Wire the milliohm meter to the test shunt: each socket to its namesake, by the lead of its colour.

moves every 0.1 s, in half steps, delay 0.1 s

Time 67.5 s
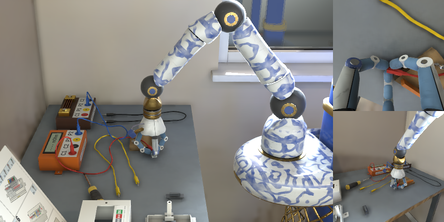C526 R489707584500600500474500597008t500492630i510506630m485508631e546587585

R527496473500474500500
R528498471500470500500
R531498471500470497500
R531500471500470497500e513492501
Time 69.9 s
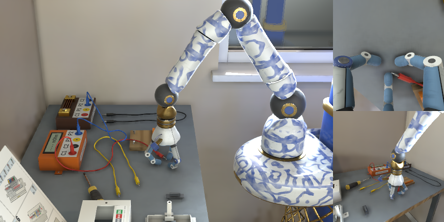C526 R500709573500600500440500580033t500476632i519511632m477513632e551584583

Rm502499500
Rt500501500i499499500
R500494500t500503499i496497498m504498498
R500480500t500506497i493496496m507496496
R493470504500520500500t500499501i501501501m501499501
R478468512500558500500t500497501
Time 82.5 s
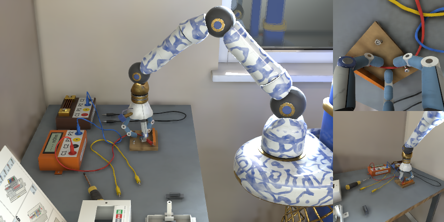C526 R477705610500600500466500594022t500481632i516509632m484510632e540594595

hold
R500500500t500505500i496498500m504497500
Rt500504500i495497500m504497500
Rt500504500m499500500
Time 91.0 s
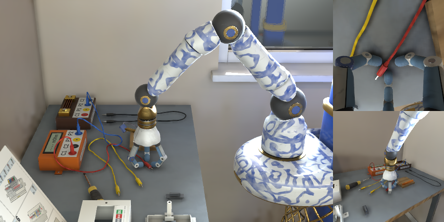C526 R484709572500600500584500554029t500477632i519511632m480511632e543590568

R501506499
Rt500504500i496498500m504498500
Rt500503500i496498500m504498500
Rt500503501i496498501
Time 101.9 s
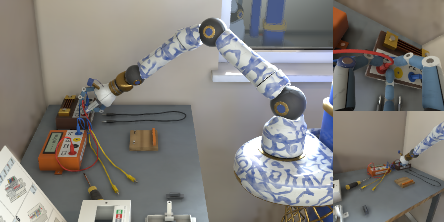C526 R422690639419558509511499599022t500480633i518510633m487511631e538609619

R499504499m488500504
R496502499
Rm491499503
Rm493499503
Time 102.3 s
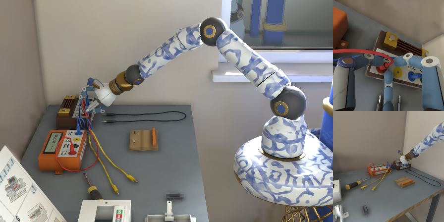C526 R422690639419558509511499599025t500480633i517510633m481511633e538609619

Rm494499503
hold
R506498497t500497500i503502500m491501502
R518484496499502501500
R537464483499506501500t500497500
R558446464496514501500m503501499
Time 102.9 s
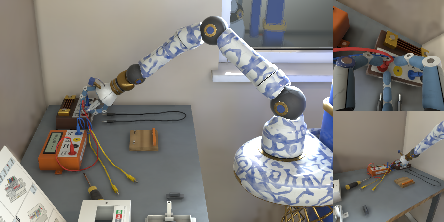C526 R424689639419558509511500599031t500478633i519511633m474511635e539607617

R566444438490520502500m507500498
R564452411482524502500m507500498
R558466392476524502500
R552478381475522498500
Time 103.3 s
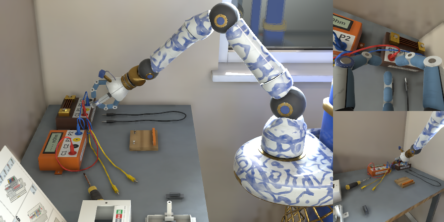C526 R436679627420558515523507597031t500477633i520512633m478512633e545591597

R548486376474518489500
R545492374471518475500
R544498375471516464500
R542506374471516455500e519488471
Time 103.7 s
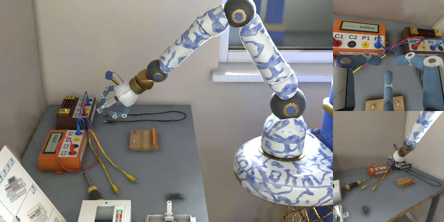C526 R447675603426566515538523590030t500477633i520512633m480512633e554582580

R541518375472516451500
R539532382474518447500
R538550381478516442500
R535562389482514441500
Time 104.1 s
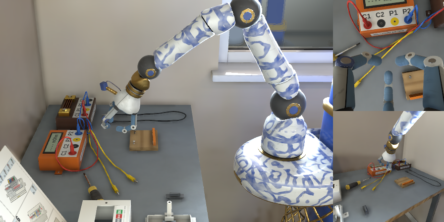C526 R456679578454588507557523579030t500477633i520512633m480512633e554582574

R528570405487514442500
R523574425489514448500
R515566450494514463500
R508552477497512483500
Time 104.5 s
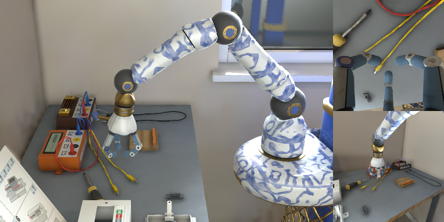C526 R463694558492600501571505571030t500477633i520512633m480512633e539593568

R504534493500510494500
hold
hold
hold
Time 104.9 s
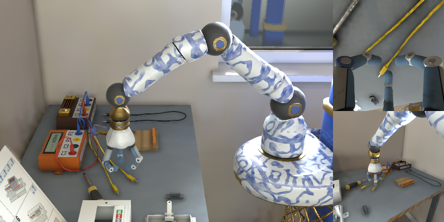C526 R465701555500600500575499566030t500477633i520512633m480512633e534599566

hold
R520512497500502500500
R537524494
R535528490500502500500
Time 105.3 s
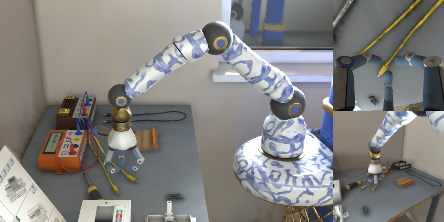C526 R467703555500600500576500565030t500477633i520512633m480512633e535598566

R521526490
R511528491e494506503
R507524496e493508504
hold
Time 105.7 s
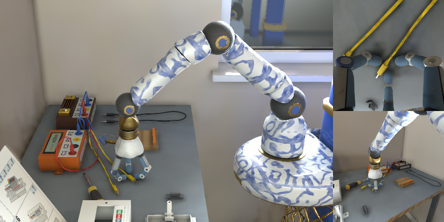C526 R472709553500600500576499565030t500477633i520512633m480512633e536598565

R500506500
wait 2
Rt500503501i496498501m504498501
hold
Rt500503500i496498500
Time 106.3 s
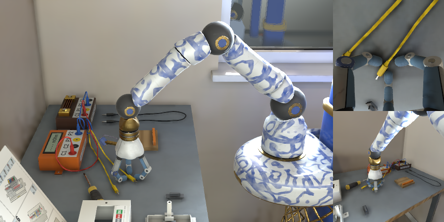C526 R472709552500600500576500565026t500479632i518511632m482511632e535598565

Rt500503500i496497500m504498500
Rt500503500i496497500m504498500
Rt500503501m504498501
Rt500503501i497498501m503498501
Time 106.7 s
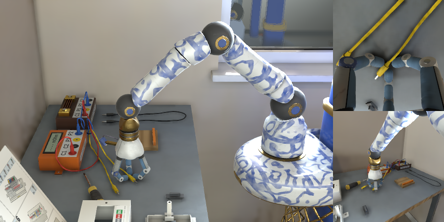C526 R472709552500600500576500565016t500482632i513508632m487508632e535598565

Rt500498501i497498501m499500501
Ri496498500
Ri496498500
Ri496498500
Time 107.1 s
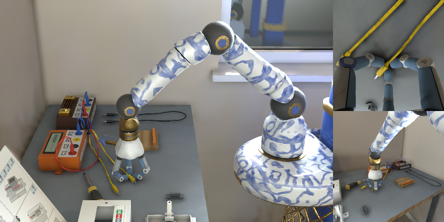C526 R472709553500600500576500565014t500482632i510506632m487507632e535598565

Rt500501500i500499500m501500500
Rt500504499i497498498m504498498
Rt500507497i494496495m508496495
Rt500507497i493495495m508495495
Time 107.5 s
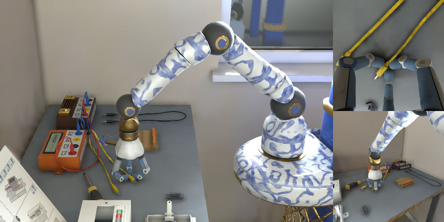C526 R472709552500600500576500565011t500483631i508505631m489507631e535598565

R500504503
Rt500506498i495495496m505495497
Ri495496496
hold
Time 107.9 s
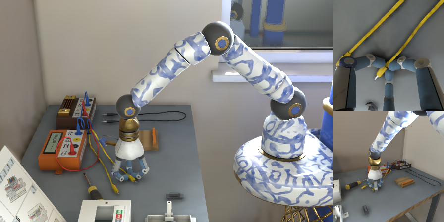C526 R471709552500600500576500565007t500484631i506505630m492507630e535598565

hold
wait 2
R500498503
R500490503
R500478500
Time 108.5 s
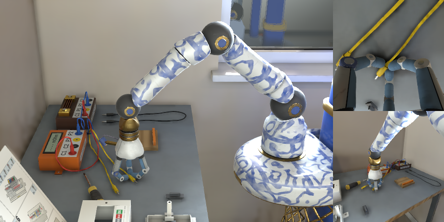C526 R472709553500600500576500565006t500484632i505505630m492507630e535598565

R500466500t500508496i495495496m506495496
R500468500
hold
hold
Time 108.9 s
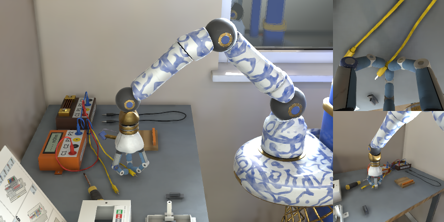C526 R471703553500600500576500565006t500484632i505505630m492507631e537596565

hold
R500478500500496500500t500511494i490492492m510492492
R500452497499490501500t500514491i487490488m513490488
R501422493497476511500i487490488m514490488
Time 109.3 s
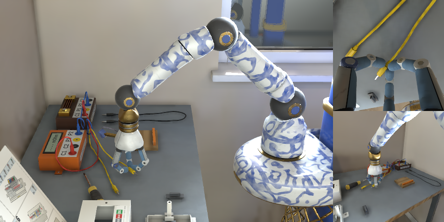C526 R471700553500600500575500566005t500485632i504505631m492507631e538595565

R501404487495462523500t500514491i487490487m514489487
R501402470495448534500t500510494i491492492m510492492
R494414460496442544500t500511494i490492491m511491491
R470442490501446551500t500513492i488491489m513490489
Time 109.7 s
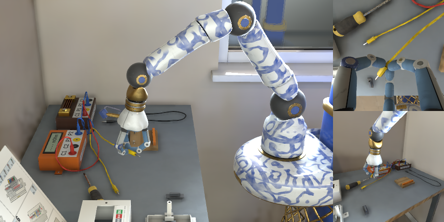C526 R471682548482598494551514585005t500485632i504505631m493507631e550585569

R445464533504452559500t500514491i486490487m514489487
R437486567511460564500
R439498583518466568500t500514491
R443506587524472568500
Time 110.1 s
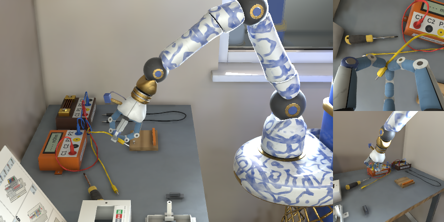C526 R459675555446583487511522597005t500485632i504505631m493507631e560579575

R446508587528480566500
R445510583533488563500
R442512583539496563500
R430516586540506562500e411558474
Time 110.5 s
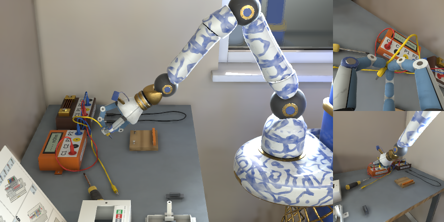C526 R447675572416553492492501600004t500486632i504505631m493507631e556581581

R419520589540512559500
R416524566528514549500
R420528542513514538500
R435524521
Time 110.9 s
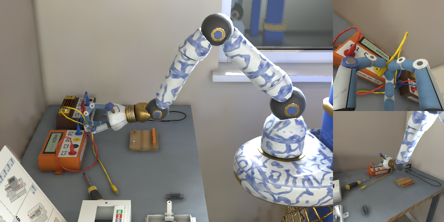C526 R430678588402519507503477597004t500486632i504505631m493507631e537595578

R455520509500504508500
R477510506
R492506503t500513492i488491489m513490489
Rt500510494i491492492m510491492
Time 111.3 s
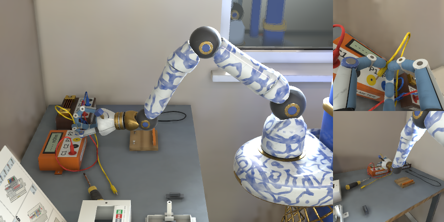C526 R422680590401512510507476597004t500486632i504505631m493507631e528605577

hold
R499504499
R497514497i490492491m510491491
R494526494
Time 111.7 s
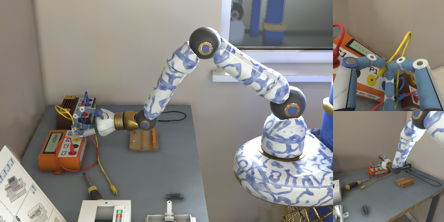C526 R421681589401512510507476597005t500485633i504505631m493507632e528606577

R493524499
R493518502
R494510506
R494510506
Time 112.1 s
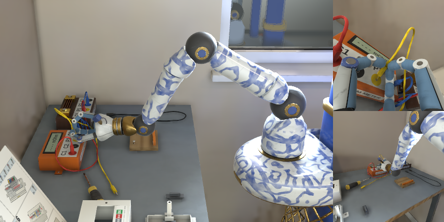C526 R420685589401512510507477597005t500485633i504505631m493507632e525609577

R497510503
R500510500t500512493i489492490m511491490
Rt500513492i488491488m512490489
Rt500514491i486490486m514489487
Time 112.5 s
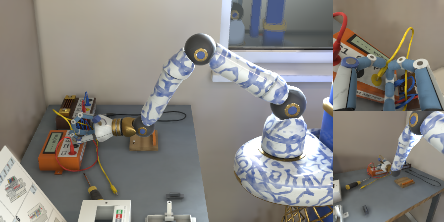C526 R419686590401512510507477597005t500486633i505505632m493507632e524611578

Rt500514490i485489485m514488486
hold
R501508501500500497500t500517489i482488482m517487483
R503506503491502486500t500521484i477485474m522484475
R504504507484504473500t500522483i477484472m522483473
R507504510481504468500i476484472m523483473
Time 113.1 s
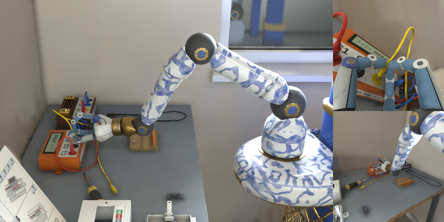C526 R420686590402515510507478597004t500486632i505505632m494508632e525609578

R509506508481504465500t500522483
R511508508481506465500
R511512508481506465500
R510514507481508465500
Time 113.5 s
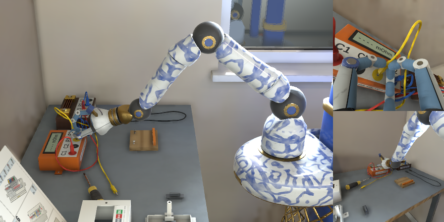C526 R421687591408538510507490599004t500486633i505505632m495508632e531602581

R507518504483508466500t500523481i475483471m522482472
R506526500490504476500
R506534500
R501540501
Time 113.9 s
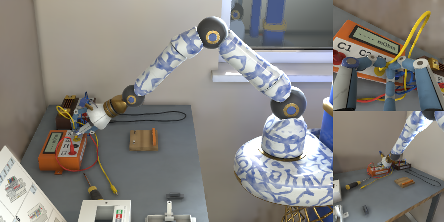C526 R421688592417556509510500599004t500486633i506505632m496508632e533599582

R496540501
R499536499
R504536496
R507536498
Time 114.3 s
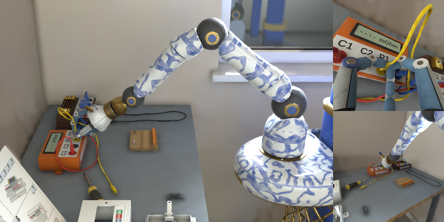C526 R422690591418556508510500599004t500486632i506504632m496507632e532600582

R509530506
R504532510
R500532511
R499526507
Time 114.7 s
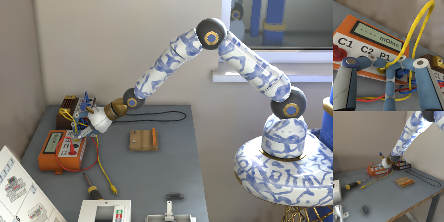C526 R422691591418556508510500600004t500486633i507504632m497507632e532600583

R499520501
R500514500
R499506501
R500504503
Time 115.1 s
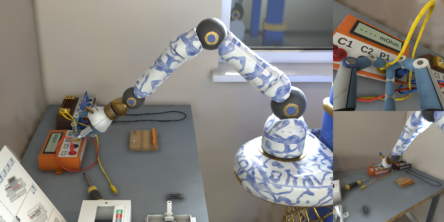C526 R422691591418557508510500599004t500486633i506504632m496507632e532600582

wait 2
Rt500521484i476486475m519485476
R500504503t500512491i488493488m508492488
R500502503t500500498i504502498m494500498
R499502501t500495500i511505501m488504501
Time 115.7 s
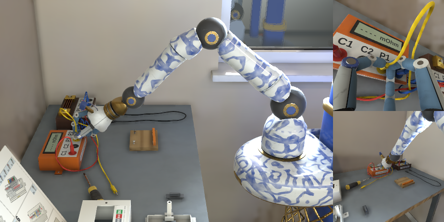C526 R422691591419558508510500600004t500486632i506505631m496508632e533600582

R499498501t500495501i512506502
Rt500495501i510505502m490502502
R501500501t500498500i504502501m490501502
Ri501500500m491501502
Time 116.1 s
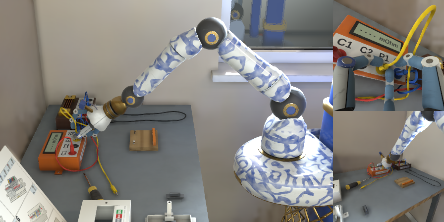C526 R422690592419558508510500599021t500480633i518510632m488510631e533600582

Rt500501500i499499500m491501503
Rm492501503
hold
Rm493500503
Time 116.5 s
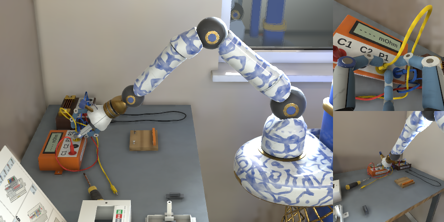C526 R422690592419558509510499599023t500480633i517510632m483510632e533599582

R501502499t500497500i503502500m491502503
R514490497
R531474494496500499500m493503502
R551450482483502489500m500501500
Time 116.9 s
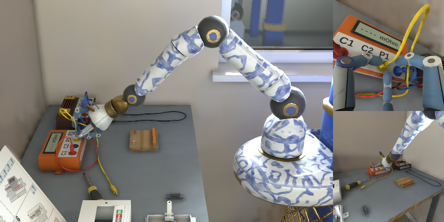C526 R424689591419558508510500599032t500478633i519511632m475511634e534598582

R563438469467508476500m505500498
R564442445457516461500
R557456421454524450500m504499499e536468460
R548472402458532443500e512490436
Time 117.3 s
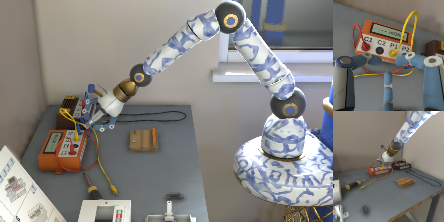C526 R437678583432574499520520596031t500477633i520512632m478512633e546588583

R545486396467540440500e489510431
R542504391475546440500
R544526392484548439500
R541554398491550444500
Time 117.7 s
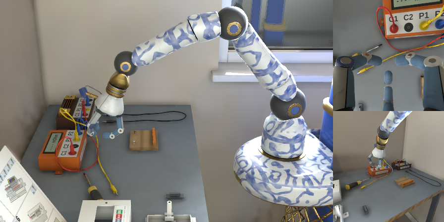C526 R447677562466594495556524579030t500477633i520512632m480511633e545588570

R537578408498550448500
R527586429501548462500
R519582452503542477500
R511564474501532490500
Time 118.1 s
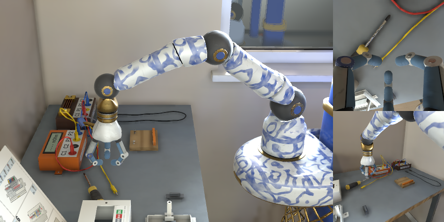C526 R455693545497600499585503553030t500477633i520512632m480511633e534602556

R504544490501520496500
R501522499500510500500
hold
hold
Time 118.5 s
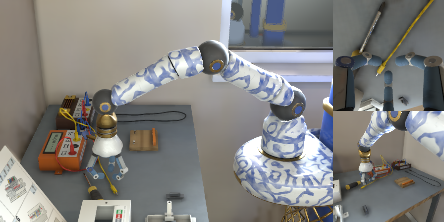C526 R456701543500600500591500542030t500477633i520512632m480511633e531608552

R499498501
hold
hold
R506514500
R511528497
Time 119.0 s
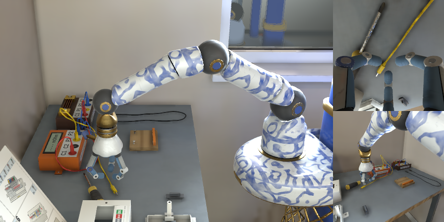C526 R456701543500600500591500542030t500477633i520512632m480511633e531608553

R513532496
R508528494
R504524496
R501518499
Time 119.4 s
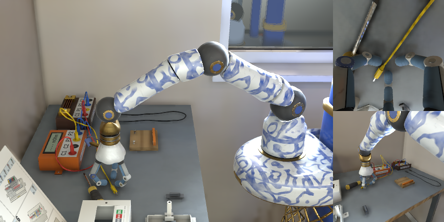C526 R458707542500600500591500542030t500477633i520512632m480511633e531609552

R507510504499506499500
R517504508499512499500
R524502510500520500500
R526502508500524500500e520484483
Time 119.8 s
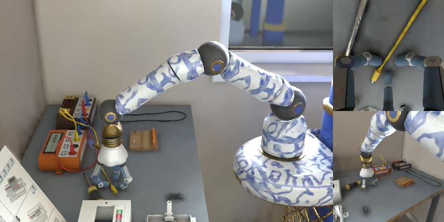C526 R460709543500600499593500537029t500477632i520511632m481510632e531609551

R517502505500518500500i500500501m499502501
hold
Rt500499500
R501502501
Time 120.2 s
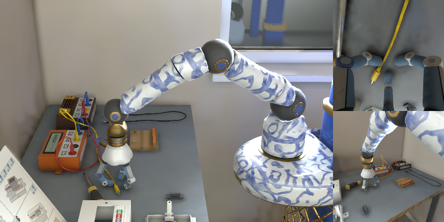C526 R463709544500600499596501527029t500477632i519511632m481511632e534606549

Ri501501501
R506502500
R510502498t500500501m499502501e506498489
R507502490i501502501e507502482
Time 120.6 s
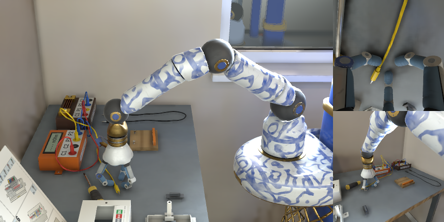C526 R464709544500600499596500527029t500476632i519511632m481511632e534606549

R503502480e504508479
R500504475i501502501m498501501
R500506477
R500506486m498500501
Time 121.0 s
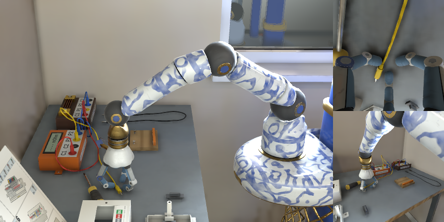C526 R464709540500600500596500527030t500477633i520512632m480513632e535607545

hold
Ri500500501
hold
R500506497501498499500m498499502
R498502493501490499500i500499502
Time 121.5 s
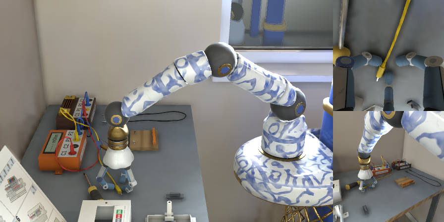C526 R464709539500600500596500527030t500477633i520512632m480512632e535607545

R497498492500482500500
R497498494500486500500
Rm498500501
R500506497t500500499m499500500
